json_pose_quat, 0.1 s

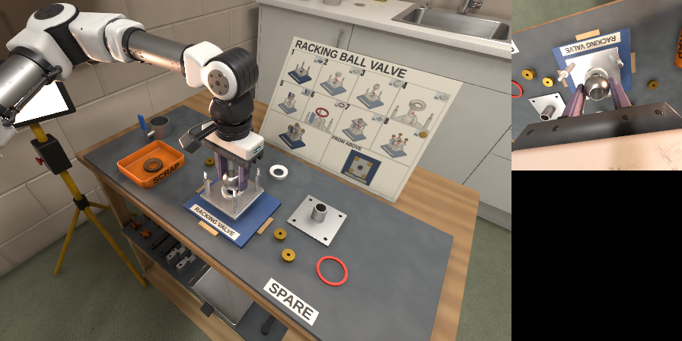R 595 -252 103, 0 0 -100, 13 99 0, 43. Camera 263 -472 504, 65 33 -69, 49 -87 5
{"arm": {"position": [0.595, -0.252, 0.103], "rotation": [0.002, -0.065, -0.998, -0.002], "gripper": 0.043}}

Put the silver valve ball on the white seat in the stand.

{"arm": {"position": [0.596, -0.252, 0.102], "gripper": 0.034}}
